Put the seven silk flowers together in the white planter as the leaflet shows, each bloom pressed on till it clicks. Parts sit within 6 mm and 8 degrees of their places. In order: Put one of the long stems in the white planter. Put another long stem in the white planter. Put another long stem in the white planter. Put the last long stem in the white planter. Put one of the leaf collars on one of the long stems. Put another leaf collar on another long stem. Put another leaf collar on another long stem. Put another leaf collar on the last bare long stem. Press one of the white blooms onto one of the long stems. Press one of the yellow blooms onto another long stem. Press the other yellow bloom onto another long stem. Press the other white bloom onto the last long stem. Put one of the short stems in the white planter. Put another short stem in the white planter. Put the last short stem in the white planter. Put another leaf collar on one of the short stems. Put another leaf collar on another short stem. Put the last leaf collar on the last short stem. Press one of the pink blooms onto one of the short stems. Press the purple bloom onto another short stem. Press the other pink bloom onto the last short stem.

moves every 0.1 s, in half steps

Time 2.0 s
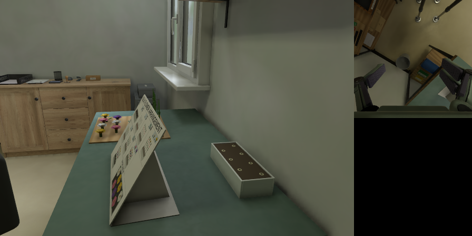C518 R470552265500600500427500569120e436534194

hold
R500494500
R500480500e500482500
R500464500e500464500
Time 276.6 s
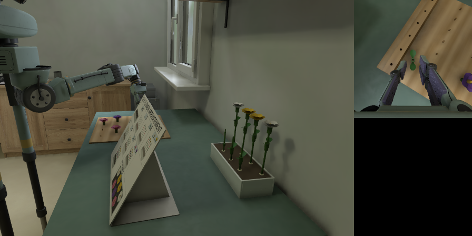C518 R450603600533587463425500434031e422544532

R503530499
R503534499501502498500
R502534501
R502534501500500500500
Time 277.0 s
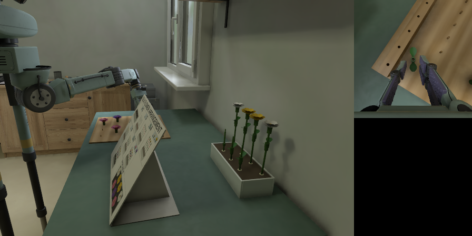C518 R450611599533587462425500434031e422548533

R500528500
R500520500
R500512500
hold
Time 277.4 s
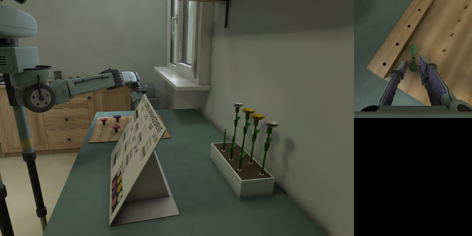C518 R451614599533587462425500434031e422550533

hold
R500498500500500500485
hold
R500500500
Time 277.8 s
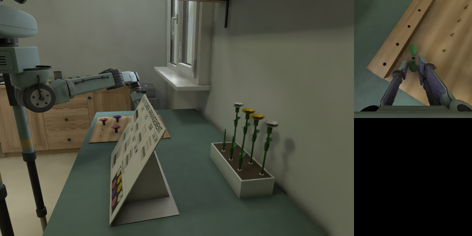C518 R451614599533587462425500434025e422550533

hold
hold
hold
R500500500500500500497
hold
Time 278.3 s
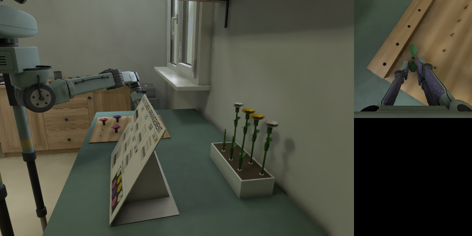C518 R451614599533587462425500434018e422550533

hold
hold
hold
R500488500
R500476500
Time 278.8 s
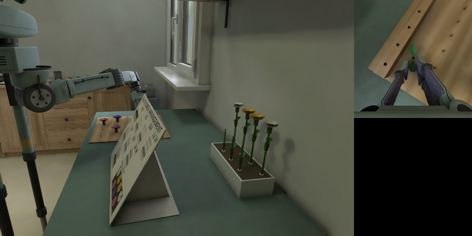C518 R451613599533587462425500434018e422550533

R501462498500496500500
R505454493500492500500
R514458477500488500500
R524470455500482500500
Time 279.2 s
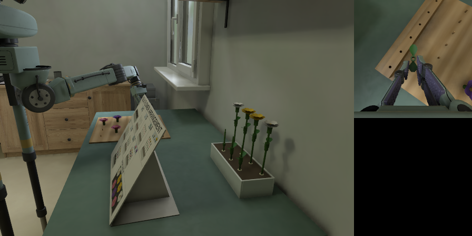C518 R452604596536587465430500429018e426544529

R538476433500474500500
R548476415499468502500
R551478408497466501500
R554480406497466501500
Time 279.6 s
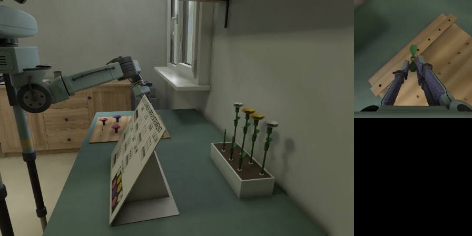C518 R463599578544586474449500414018e443534507

R550480410499466502500
R554478406499464502500
R552478406499466502500
R552478406499466502500e524488371
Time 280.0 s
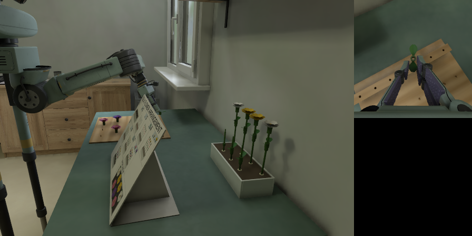C518 R474594558548587487473500404018e451526481

R551478408498466499500e521508367
R554478406498464499500e509506365
R552478410499466502500
R554478406500466500500
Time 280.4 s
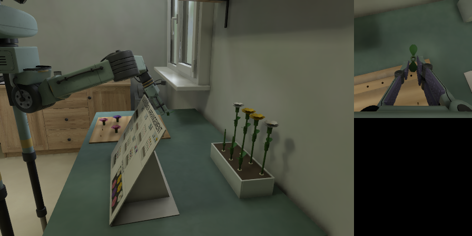C518 R484590541550587498496500400018e454526452

R551478408500466500500
R549480409499466502500
R552480406499464502500
R552478406500464500500
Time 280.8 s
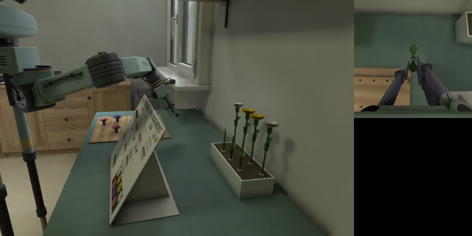C518 R497585518548587513526500403018e447527425

R551478408500466500500
R551478408498466499500
R550478410500464500500
R549480409500464500500
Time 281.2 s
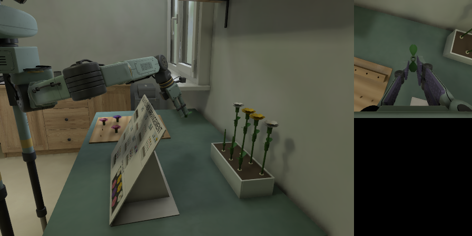C518 R508580498543587525550500414018e437533407

R552480406500464500500
R550478410500464500500
R551478408498464499500
R549480407498466499500
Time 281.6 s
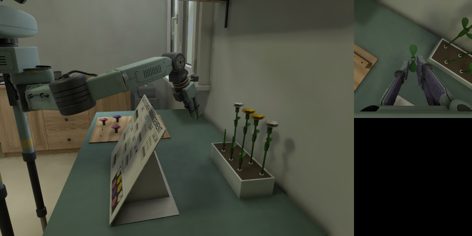C518 R520575478535587536571500430018e432540398

R543482420500470500500
R537484430501472498500
R525488453499480497500
R516494472498490499500
